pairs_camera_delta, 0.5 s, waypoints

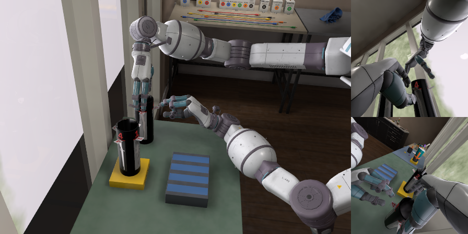R -117 -76 1202, -2 81 58, -13 57 -81, 113, tips 21 -10 153, 30 123 155, 6 123 154. L -36 -29 1219, -98 10 18, 20 62 76, 20, tips 21 -30 154, 23 -87 155, 9 -54 91. Camera 846, 4 -82 -58

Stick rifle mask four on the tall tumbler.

R: position x=+2 y=-50 z=-36 grip=-2 thumb thumb_x=+0 thumb_y=+2 thumb_z=+1 index index_x=+0 index_y=+0 index_z=+0 middle middle_x=+0 middle_y=+1 middle_z=+0 | L: position x=+53 y=+38 z=-34 rotation rx=-1.3 ry=-1.0 rz=-1.4 grip=+1 thumb thumb_x=+0 thumb_y=-1 thumb_z=+0 index index_x=+0 index_y=+1 index_z=+0 middle middle_x=+0 middle_y=+0 middle_z=+2
